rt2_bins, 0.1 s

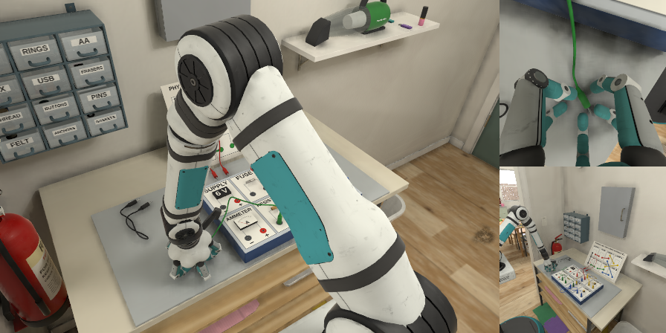R 534 65 17, 25 -16 -96, -80 53 -29, 36, tips 0 -27 132, 30 -9 143, 15 21 133, -15 21 133, -34 -10 144. Base. Camera -35 255 811, 66 -41 -63, -52 -85 1

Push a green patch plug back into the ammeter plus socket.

0 129 128 135 128 128 128 196 128 128 128 129 128 129 128 128 128 128 128 128 128 128 128 128 128 128
